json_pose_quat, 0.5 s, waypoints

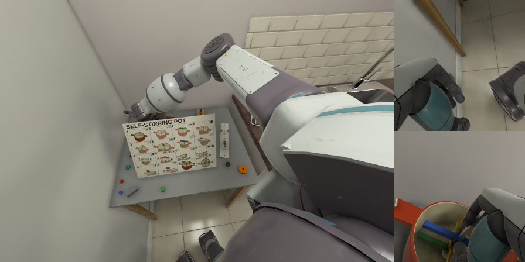R 796 -198 861, 15 -3 -99, 66 -74 12, 7, tips 24 38 133, 27 75 136, 9 56 78. L 78 221 561, -45 -1 -89, -89 0 45, 30, tips 21 -33 153, 30 -83 154, 6 -83 155. Base. Head -36 51. Camera 104 -45 1532, 51 -37 -78, -59 -81 0
{"right": {"position": [0.796, -0.198, 0.861], "rotation": [0.041, 0.932, 0.355, 0.063], "gripper": 0.007, "thumb": [0.024, 0.038, 0.133], "index": [0.027, 0.075, 0.136], "middle": [0.009, 0.056, 0.078]}, "left": {"position": [0.078, 0.221, 0.561], "rotation": [0.165, 0.690, -0.686, -0.161], "gripper": 0.030, "thumb": [0.021, -0.033, 0.153], "index": [0.030, -0.083, 0.154], "middle": [0.006, -0.083, 0.155]}, "base": [0.000, 0.000, 0.000], "head": [-0.628, 0.891]}

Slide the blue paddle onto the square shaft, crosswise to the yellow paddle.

{"right": {"position": [0.796, -0.198, 0.868], "gripper": 0.016, "thumb": [0.024, 0.033, 0.133], "index": [0.025, 0.082, 0.135], "middle": [0.009, 0.055, 0.085]}, "left": {"index": [0.030, -0.084, 0.155]}}
